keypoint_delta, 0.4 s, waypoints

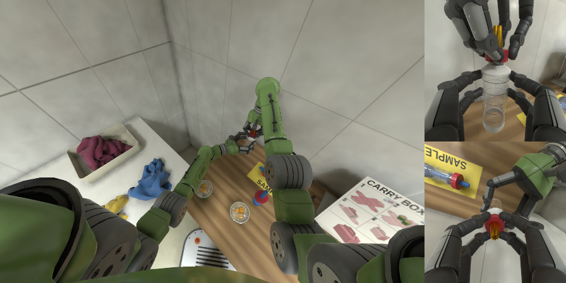R 208 553 473, 0 100 1, -92 0 40, 13, tips 19 -15 145, 18 14 145, -18 10 144, -18 -10 144. L 209 612 472, 93 0 36, 36 0 -93, 40, tips 18 28 146, 18 -28 146, -18 -28 146, -18 28 146. Base. Camera 762, 0 80 60, 100 0 0

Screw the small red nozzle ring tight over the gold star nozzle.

R500502499473500493527500507t498507497i501488496m501497499r501505499 L506499488489500539490499508t500479493i500529490m500529490r500471489 B500500500
